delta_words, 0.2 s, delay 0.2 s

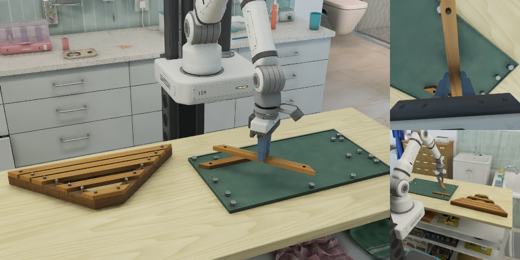R 195 660 1165, 0 100 0, -47 0 -88, 23. Base. Camera 746, 0 45 89, 100 -1 0

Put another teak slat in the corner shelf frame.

R left 66 up 5 near 6 cw 19 close 23 B500500500
